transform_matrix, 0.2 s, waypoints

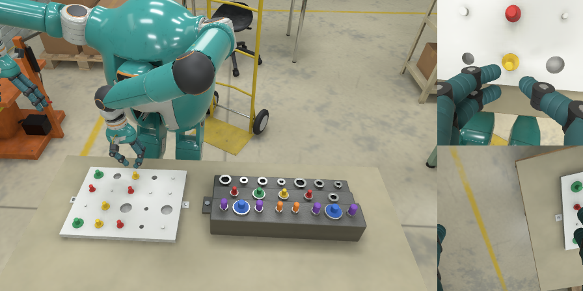R 340 -285 276, 0 0 -100, 0 100 0, 126, tips 0 -75 146, 12 74 147, -12 74 147. L 327 20 81, 5 10 -99, 17 -98 -9, 17, tips 0 18 145, 12 -17 147, -12 -16 147. Base. Camera 960 456 830, -71 -17 -69, -23 97 0
right matrix: -1.000 0.000 0.002 0.340 0.000 1.000 0.000 -0.285 -0.002 0.000 -1.000 0.276; gripper: 0.126; thumb: 0.000 -0.075 0.146; index: 0.012 0.074 0.147; middle: -0.012 0.074 0.147
left matrix: 0.984 0.173 0.051 0.327 0.167 -0.980 0.105 0.020 0.068 -0.094 -0.993 0.081; gripper: 0.017; thumb: 0.000 0.018 0.145; index: 0.012 -0.017 0.147; middle: -0.012 -0.016 0.147
base: 0.000 0.000 0.000

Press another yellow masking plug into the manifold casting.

left matrix: 0.984 0.173 0.051 0.328 0.167 -0.981 0.104 0.022 0.068 -0.094 -0.993 0.067; index: 0.012 -0.017 0.146; middle: -0.012 -0.016 0.146
